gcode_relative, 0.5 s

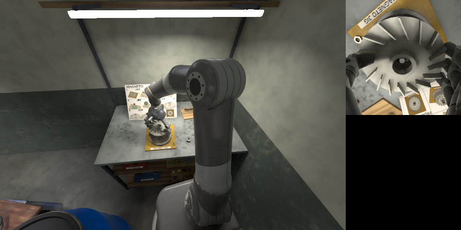R 539 103 134, 0 0 -100, 72 69 0, 140, tips 0 -84 176, 30 73 178, 0 79 179, -30 73 178. Camera 20 137 752, 69 -18 -71, -25 -97 0

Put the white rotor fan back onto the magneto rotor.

G91 G1 X0.4 Y-0.1 Z-13.6 A0.1 B-0.3 C0.0 S125.3
